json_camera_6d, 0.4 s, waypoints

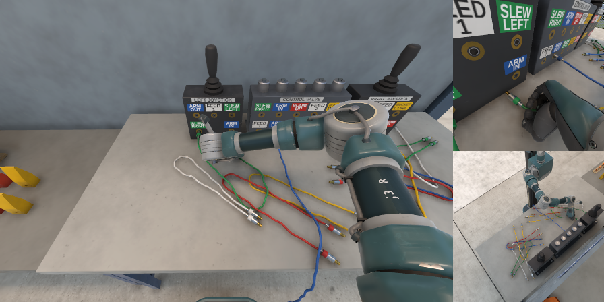R 1 1 711, -24 31 92, 88 -34 34, 0, tips 17 37 105, 19 53 108, 7 45 64, -10 42 57, -22 41 52. Base. Head 0 47. Camera 520, 0 -68 -73
{"arm": {"position": [0.001, 0.001, 0.711], "rotation": [-0.419, -0.888, 0.188, 0.875, -0.340, 0.344], "gripper": 0.000, "thumb": [0.017, 0.037, 0.105], "index": [0.019, 0.053, 0.108], "middle": [0.007, 0.045, 0.064], "ring": [-0.010, 0.042, 0.057], "little": [-0.022, 0.041, 0.052]}, "base": [0.000, 0.000, 0.000], "head": [-0.001, 0.821]}

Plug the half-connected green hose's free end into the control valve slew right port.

{"arm": {"position": [0.004, 0.001, 0.711], "rotation": [-0.315, -0.922, 0.225, 0.932, -0.255, 0.258], "gripper": 0.014, "thumb": [0.017, 0.027, 0.106], "index": [0.017, 0.066, 0.108], "middle": [0.007, 0.043, 0.073], "ring": [-0.010, 0.040, 0.064], "little": [-0.021, 0.039, 0.059]}, "base": [0.000, 0.000, 0.000], "head": [0.000, 0.821]}
